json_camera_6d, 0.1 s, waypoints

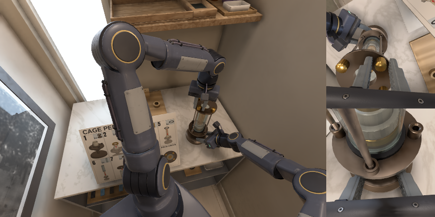R 221 160 874, -48 5 87, 73 -52 43, 50. L 160 -8 675, 0 64 76, -94 -25 21, 26. Base. Head 54 50. Camera 1541, 0 -64 -77
{"right": {"position": [0.221, 0.160, 0.874], "rotation": [-0.476, -0.853, -0.217, 0.735, -0.521, 0.435], "gripper": 0.050}, "left": {"position": [0.160, -0.008, 0.675], "rotation": [-0.329, 0.722, -0.609, -0.944, -0.251, 0.213], "gripper": 0.026}, "base": [0.000, 0.000, 0.000], "head": [0.940, 0.872]}

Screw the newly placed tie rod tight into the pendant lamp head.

{"right": {"position": [0.220, 0.166, 0.879], "rotation": [-0.482, -0.852, -0.204, 0.736, -0.520, 0.433], "gripper": 0.050}, "left": {"position": [0.160, -0.008, 0.675], "rotation": [0.170, 0.753, -0.636, -0.985, 0.131, -0.108], "gripper": 0.026}, "base": [0.000, 0.000, -0.001], "head": [0.937, 0.872]}
